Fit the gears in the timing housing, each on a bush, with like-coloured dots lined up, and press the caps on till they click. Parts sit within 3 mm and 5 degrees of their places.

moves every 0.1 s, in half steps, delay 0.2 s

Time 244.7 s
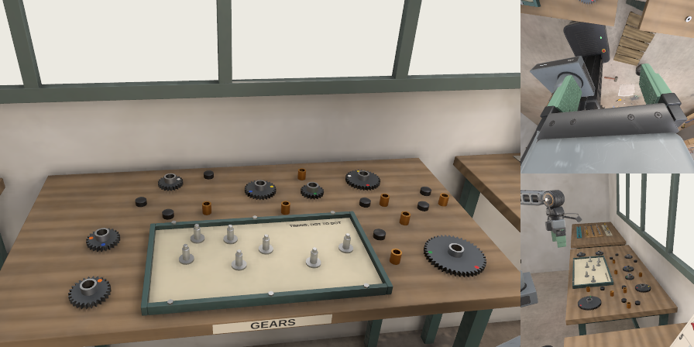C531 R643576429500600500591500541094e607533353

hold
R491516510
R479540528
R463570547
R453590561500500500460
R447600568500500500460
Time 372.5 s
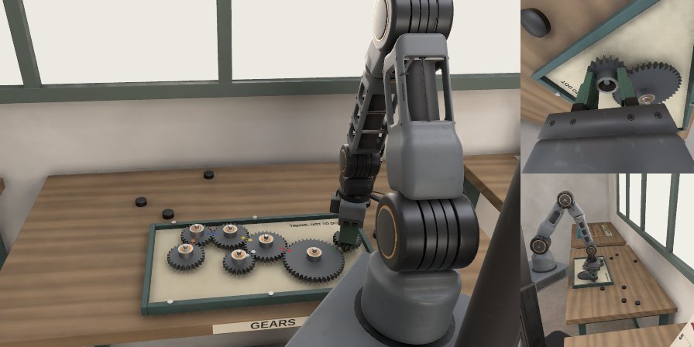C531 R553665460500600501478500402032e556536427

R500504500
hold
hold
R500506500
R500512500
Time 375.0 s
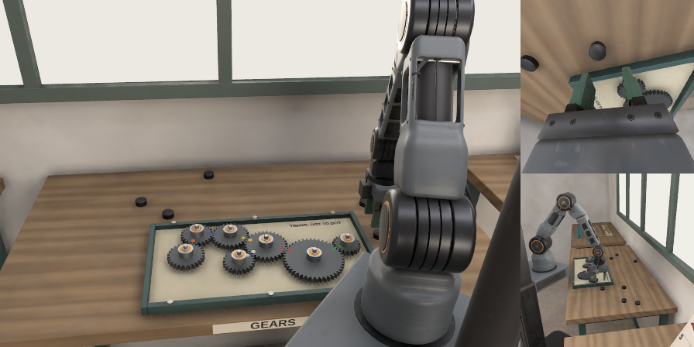C531 R574662472500600500507500400045e566538429

R505504503
R500500500500500498500
hold
hold
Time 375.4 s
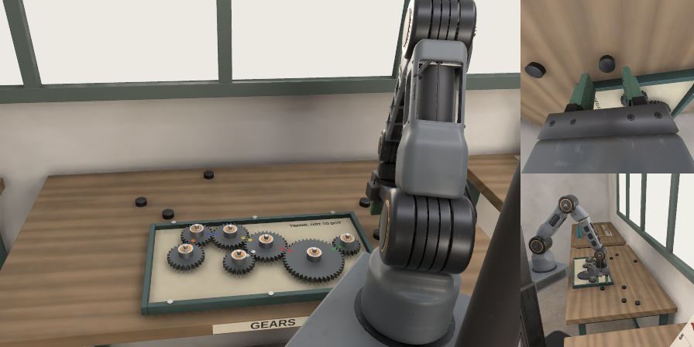C531 R577664475500600500513500401045e569541433

R500522500
R500544502
R500554502
R500546500502500500460
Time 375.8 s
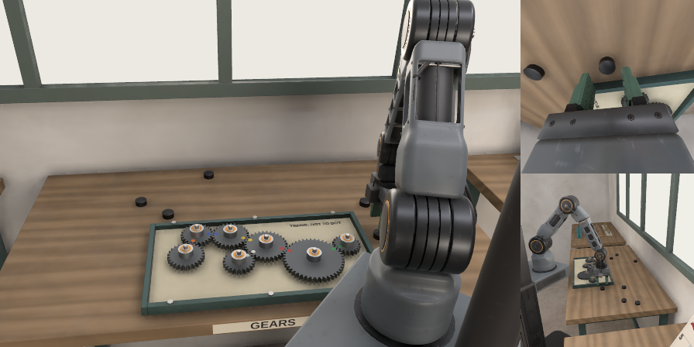C531 R577667475500600500512500401045e569542434

R500532498502500500460
R500516500500500500460
hold
R498500500500500500465
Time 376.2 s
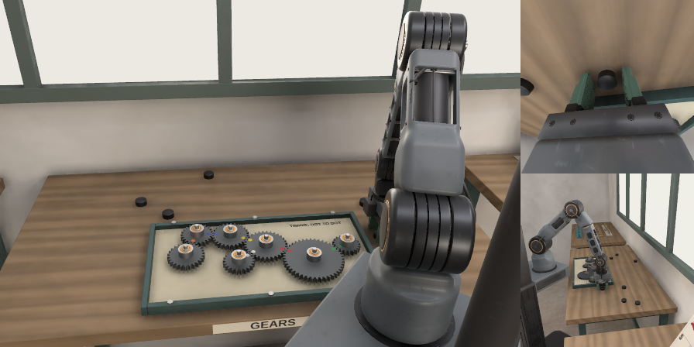C531 R577675475500600500512500401040e570548440

hold
R500500500
hold
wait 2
R500476500
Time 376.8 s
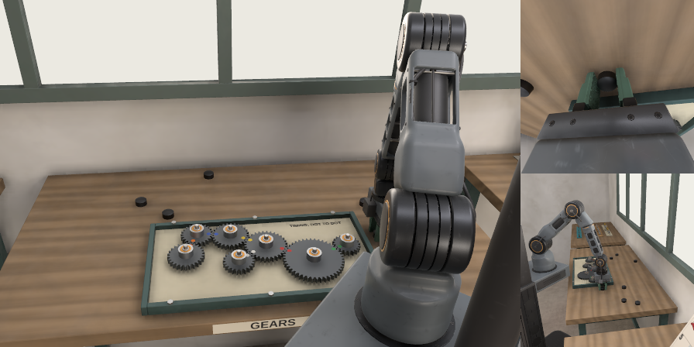C531 R577676475500600500512500401029e570548440

R499450498
R490428491500492500500
R475424484500486500500
R451440470500482500500
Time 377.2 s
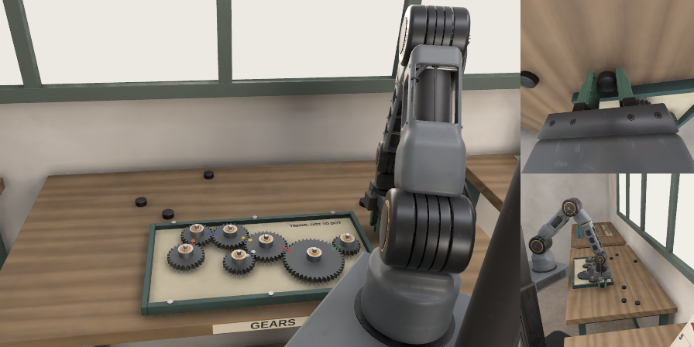C531 R577669475500600501513501401029e569545437

R430460455500480500500
R419482449498478500500
R421496449498478501500
R440506459500484502500
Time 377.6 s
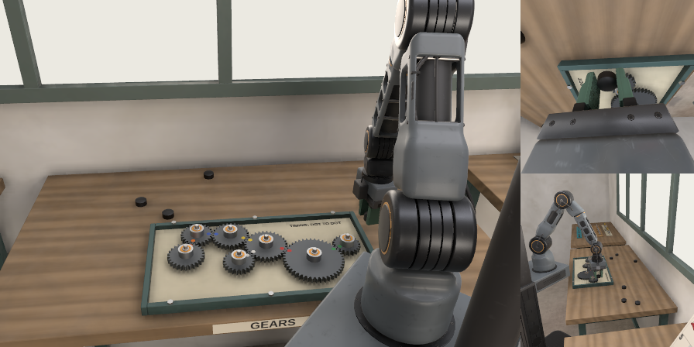C531 R565657468501600501526501404029e563535426

R457508472500490502500
R477508484500494500500
hold
hold
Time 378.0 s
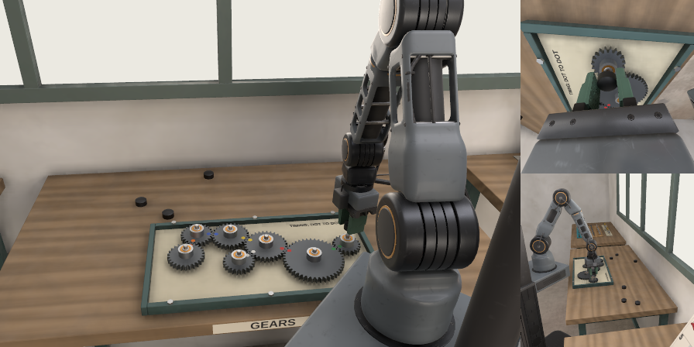C531 R554658460500600500536500407029e557533422

hold
hold
R500512500
R500524500
R500528500
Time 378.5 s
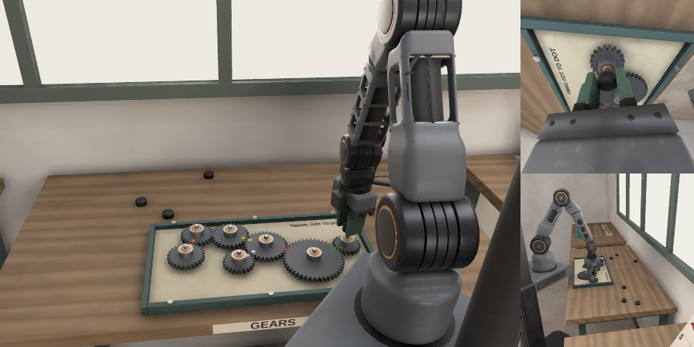C531 R553659460500600501537500407029e556533422

R500522500500500502500
R500512500
hold
hold
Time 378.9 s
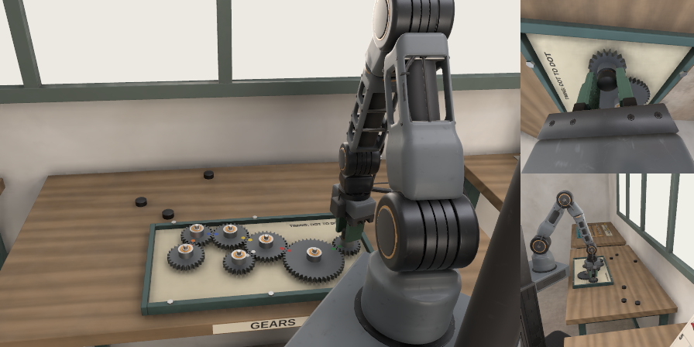C531 R553664460500600500537500407029e556536426

hold
R500500500500500500513
hold
hold
hold
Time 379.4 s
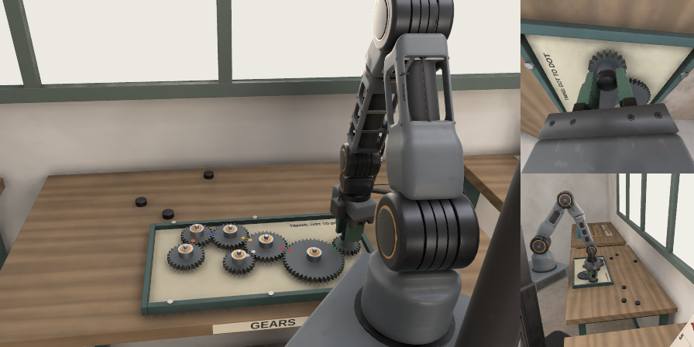C531 R553664460499600500537500407030e556536427

hold
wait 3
R498482500
R498468500500502500460
R500474500500502500460
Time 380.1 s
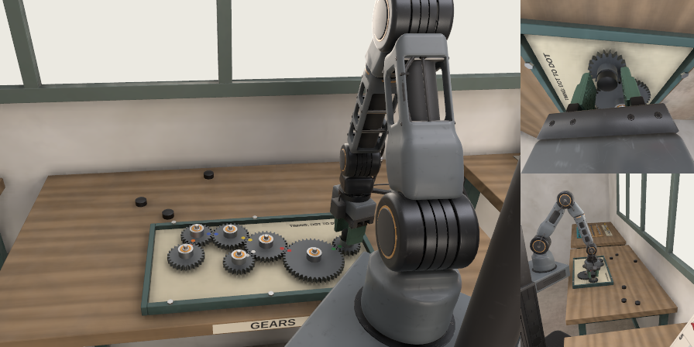C531 R553664460499600500537500407042e556536427

R500492500500500500460
hold
R500500500500500500466
hold
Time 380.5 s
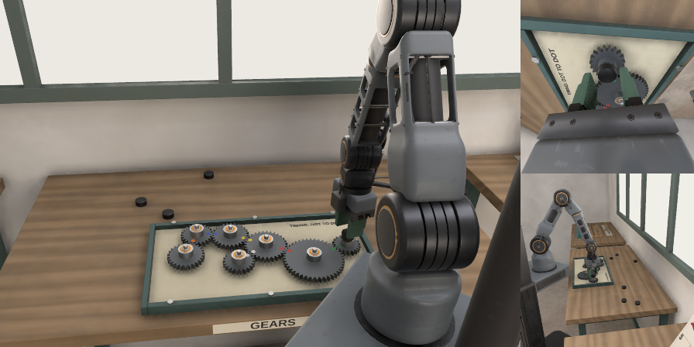C531 R553659460499600500536501407034e556533423

hold
hold
R500502500
R500508500
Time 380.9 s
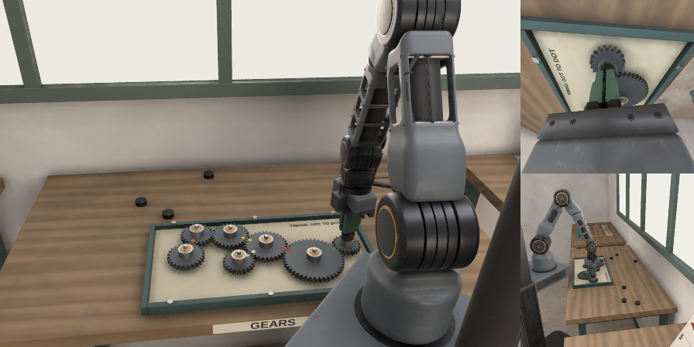C531 R553659460499600500536501407000e556533423

R500514500
R500516500
R500520500
R500526500
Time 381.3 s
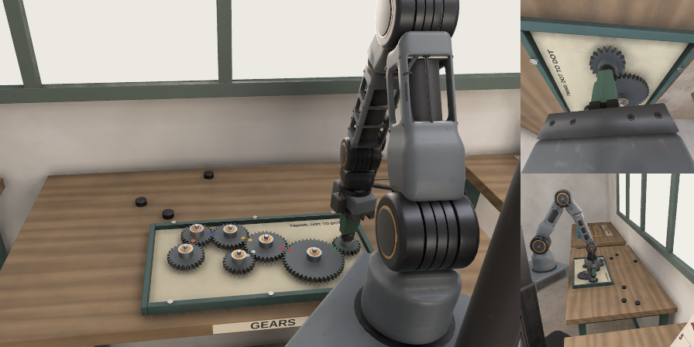C531 R553661460499600500536500407000e556534424

R500530500
R500530500
R500530500498500500500
hold
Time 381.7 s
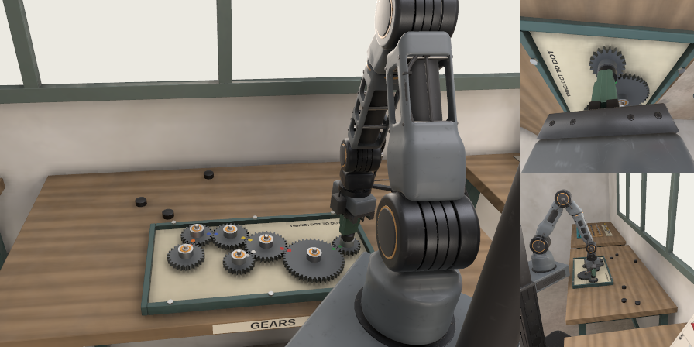C531 R553661460499600501536501407000e556534425

hold
R502498500
R510468509
R544450533
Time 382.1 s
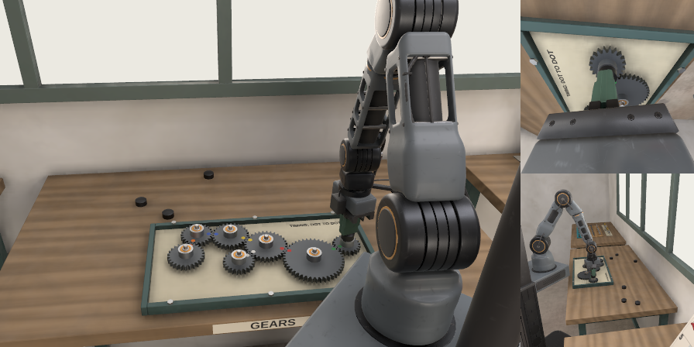C531 R553661460500600500536501407000e556534425

R581454560500500500540
R603482579500500500540
R606506584500500500540
R608518582500500498540
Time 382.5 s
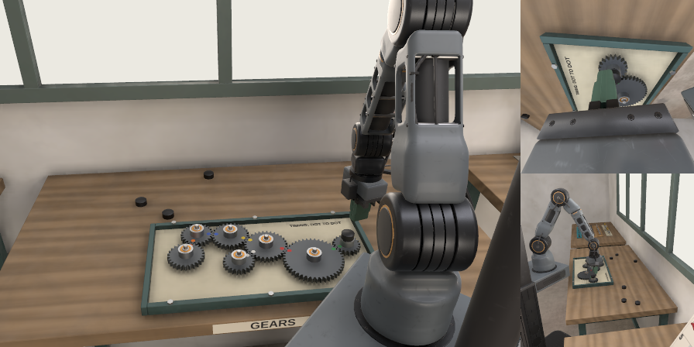C531 R562653466500600500536500407000e560532421

R610522583500500498540
R608526582500500498540
R606528582
R606528582
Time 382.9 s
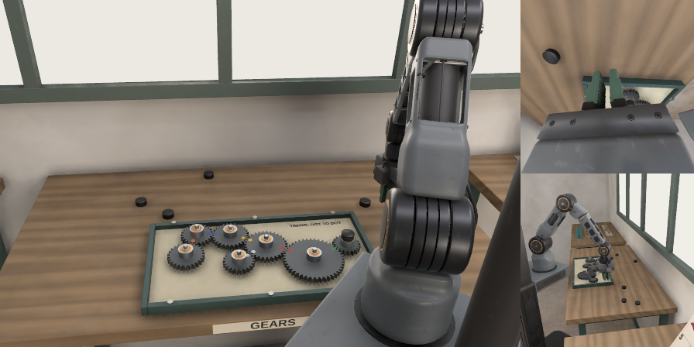C531 R584656483500600500536500407015e571540431

R602528581
R583524566
R556516544
R528506523
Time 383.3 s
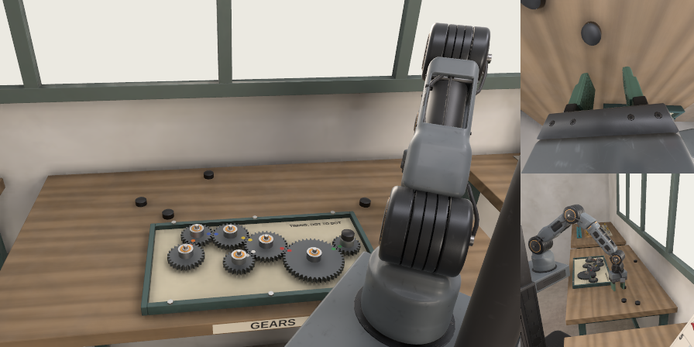C531 R607662500500600499536499407046e583555442

R510502509
hold
hold
R498522500
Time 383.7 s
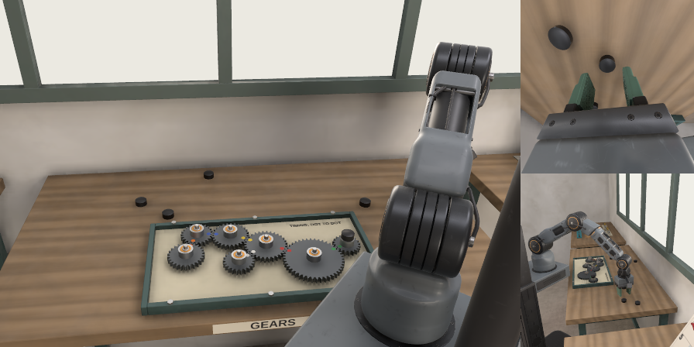C531 R614664506500600500536500407046e587562445

R498542500502500500500
R498554500
R500548502500500500460
R500534500500500500460
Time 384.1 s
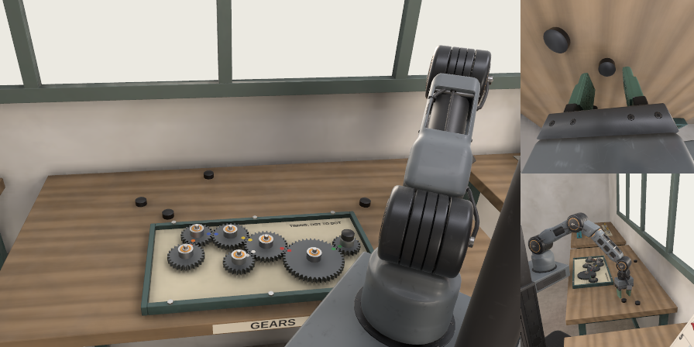C531 R614668506500600500536500407046e587564446

R500516500500500500460
R500504500500502500460
R500502500500500500467
hold
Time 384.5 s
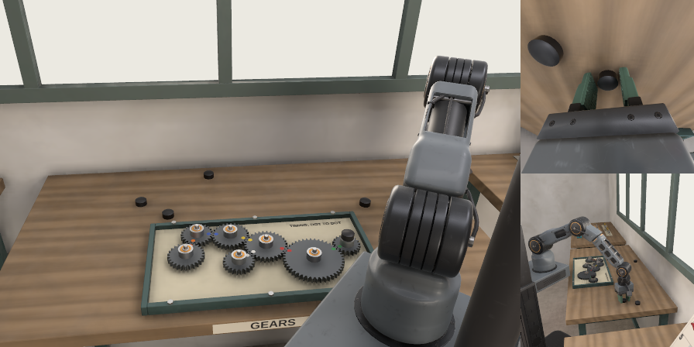C531 R614675506500600500536500407033e588569448

hold
hold
hold
R493472494
R481444485500496500500
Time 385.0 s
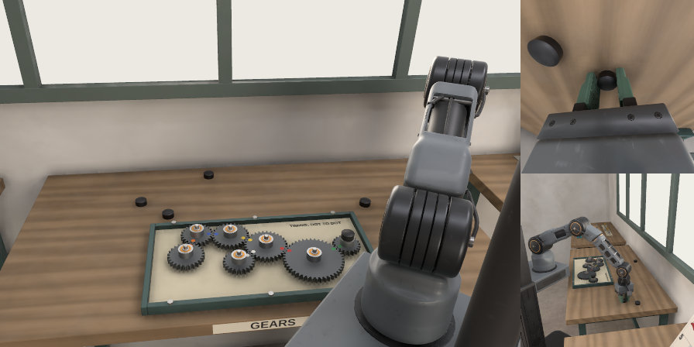C531 R614675506500600500536500407029e588569448

R451434464502492500500
R421448443500490500500
R403458430500488500500
R398464427498488500500
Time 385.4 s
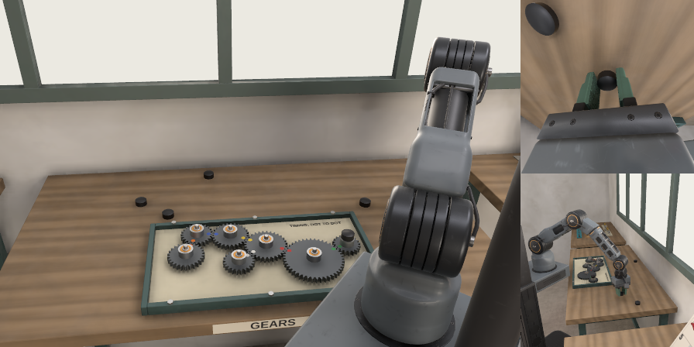C531 R607665501500600501539501408029e585560444

R396470425498488501500
R396474425498488501500
R396476425500488502500
R398478425500488502500
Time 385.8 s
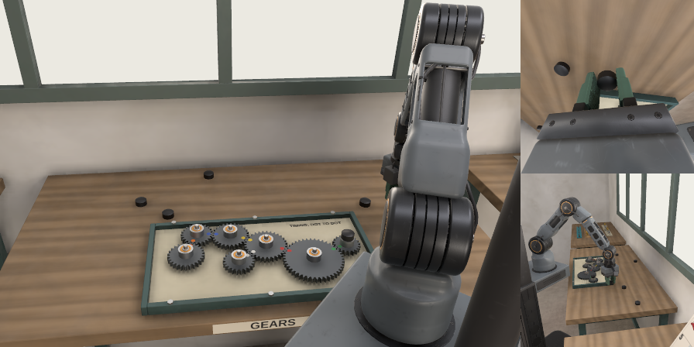C531 R586658486500600501547500412029e574544435

R396482425500488502500
R394488424500488500500
R394498424498488500500
R394506424498488501500
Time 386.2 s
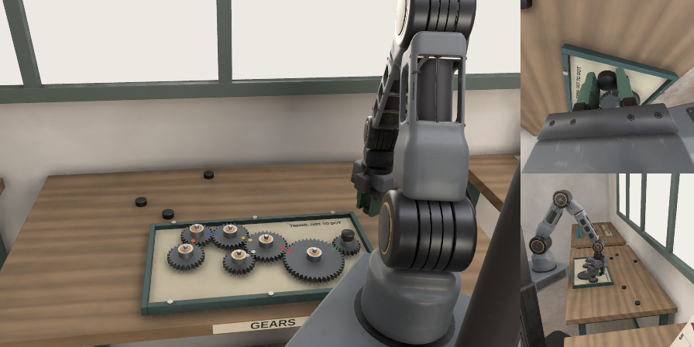C531 R565654470500600501555501416029e563534424

R396514425500488502500
R402518428500488502500
R419520442500490502500
R443518460500494502500
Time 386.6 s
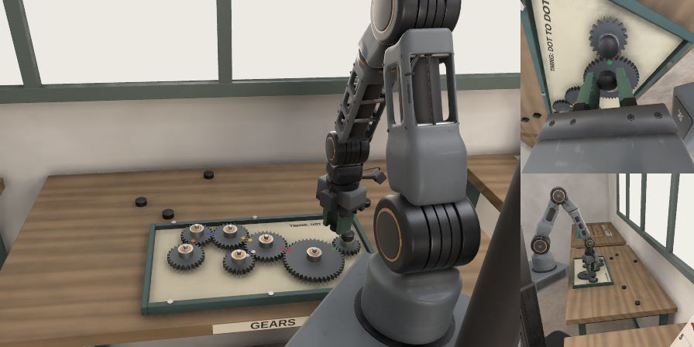C531 R543655454500600501562500421029e553530417

R470512479
hold
hold
hold
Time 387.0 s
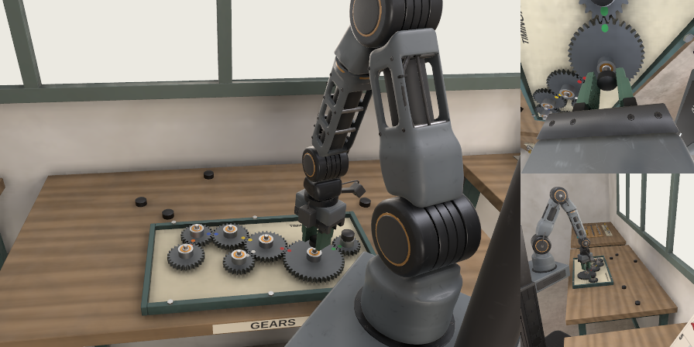C531 R533658447499600500565501424029e546530415

R500512502
R500524502
R500528502
R500522502
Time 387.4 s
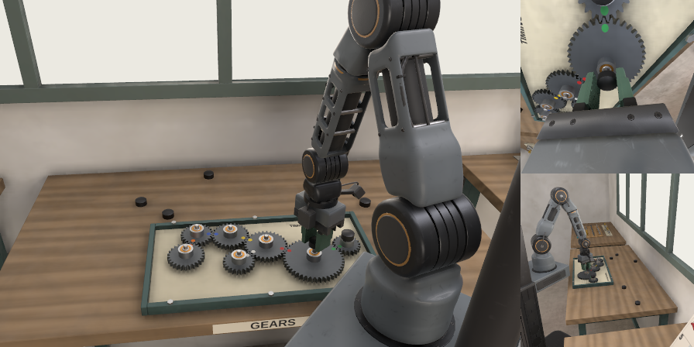C531 R533660447499600500565501424029e545531416

R500512500
hold
hold
R500502500498500500513
